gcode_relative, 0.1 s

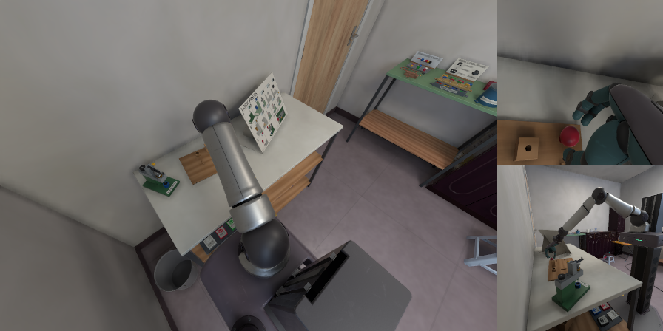R 692 -285 51, 0 0 -100, 82 -57 0, 38, tips 15 20 125, 23 73 126, 6 73 125, -10 40 66, -22 39 60. Base. Camera 0 105 806, 46 -39 -80, -65 -76 0

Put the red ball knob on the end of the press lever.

G91 G1 X0.4 Y-0.4 Z-4.2 A0.0 B0.0 C0.0 S38.6
